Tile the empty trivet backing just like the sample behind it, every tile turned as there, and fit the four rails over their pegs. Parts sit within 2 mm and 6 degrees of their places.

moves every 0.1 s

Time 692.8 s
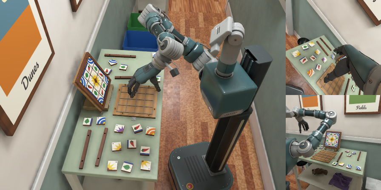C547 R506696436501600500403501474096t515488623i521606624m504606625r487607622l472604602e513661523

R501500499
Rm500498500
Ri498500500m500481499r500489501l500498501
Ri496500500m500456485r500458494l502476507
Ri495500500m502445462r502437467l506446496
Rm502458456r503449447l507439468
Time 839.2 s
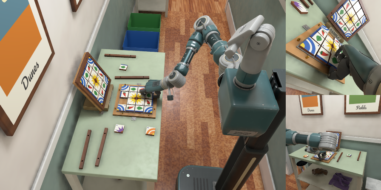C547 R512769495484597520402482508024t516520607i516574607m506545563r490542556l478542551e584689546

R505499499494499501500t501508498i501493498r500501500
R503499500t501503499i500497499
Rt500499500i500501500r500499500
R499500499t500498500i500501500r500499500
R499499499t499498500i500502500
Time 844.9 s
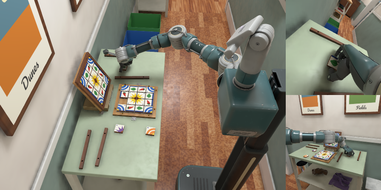C547 R470772559487599503522500598031t515515608i516578608m506544574r490540566l479539559e549694530

R501503499i500497500
Rt500504499i500497499m500500499r500500499l500500499
Rt500506498i501494497m500500497r500500497l500501498
Rt501509497i502489496l501500497
Rm500500497r500500497l501501497
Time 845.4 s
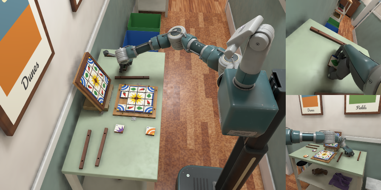C547 R470773559487599503522500598024t516520606i517574607m506544571r490540563l479539557e549695530

Rt501510498m500500497r500500497
Rm500500497r500500497l500500498
R501498498m500500497r500500497l500500498
R501494498m500500497r500500497l500500498
R501488498500498500500
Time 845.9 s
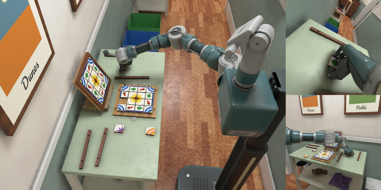C547 R470772558487599503522500598024t516520607i517574607m506544567r490540559l479540554e549695530

R502481495500492501500m500500497r500501498l500501498e509488508
R502476490501485501500
R503478481501481500500
R503483473500480500500m500501498r499501499l500501499
R503487467500480500500
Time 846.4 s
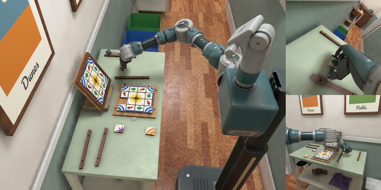C547 R470763550486599499494500600024t516520607i517574607m506545563r490541557l478541552e557689536

R503490466500480500500
R503493465500480500500r500501499
R503494465499480500500
R503495465500481500500e508496504
R503496465500481500500e506495503
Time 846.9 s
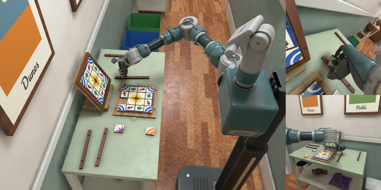C547 R471760534487599495462500593025t516520607i517574607m506545563r490542556l478542551e563687539

R504498465500480500500
R504498465499480500500
R503499465499480500500
R503499465500480500500
R503500465500480500500
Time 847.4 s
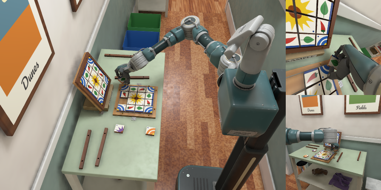C547 R473759514491599490430500571025t516520607i517574607m506545563r490542556l478542551e565686540

R503501465500481500500
R503501465500481501500e499498500
R503501464500480501500
R503502465500480500500
R503504465500480500500
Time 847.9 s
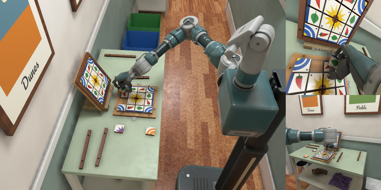C547 R474761496494599488409500542025t516520607i517574607m506545563r490542556l478542551e564686539

R502505467499480500500
R502506470499481500500
R502506477500482500500
R502506484500483500500e496498498
R501504492500488500500
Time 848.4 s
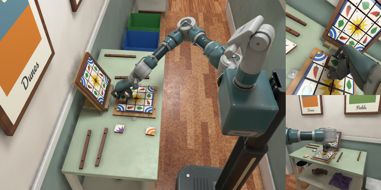C547 R475764485499599486401500513025t516520607i517574607m506545563r490542556l478542551e561687538

R501502496500494500500
R501501498500498500500
R501500499
hold
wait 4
R501504499503501495500
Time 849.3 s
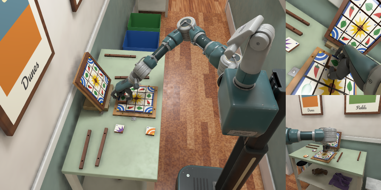C547 R475765484499599486400500508025t516520607i517574607m506545563r490542556l478542551e561687538

R501508498506501489500
R501510498506500487500
R501509500504499488500
R502506500502500492500
R502502498500500496500
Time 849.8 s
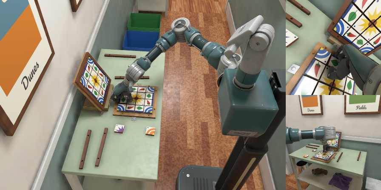C547 R476769484518598493402518509025t516520607i517574607m506545563r490542556l478542551e553685533

R501500496498500499500
R499499495496501500500
R498499498494501500500
R497500500494501500500t501508498i501493498r500501500
Rt500503499i500497499r500501500
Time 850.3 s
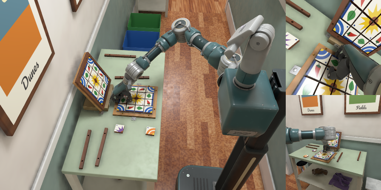C547 R475769484519597487402520509025t516520607i517574607m506545563r490542556l478542551e553686534

R501499500t500499500i500501500r500499500
Rt499499500r500499500
R502498499t499498500i500502500
R503497499t500497501i500502500
R503496499t500497502i500503501
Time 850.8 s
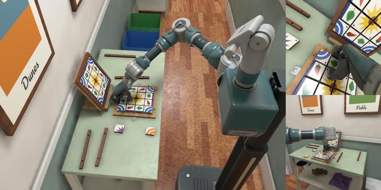C547 R475769484519597485402520509028t516518607i516577607m506545563r490542556l478542551e554686534

Rt500498501i499502501m500499504r500500503l500499501
Rm500499506r500499504l501498505
Rt500499500m500500506r500497505l500499504
Rm500500506r500499506
R501498499m500500505l500500502
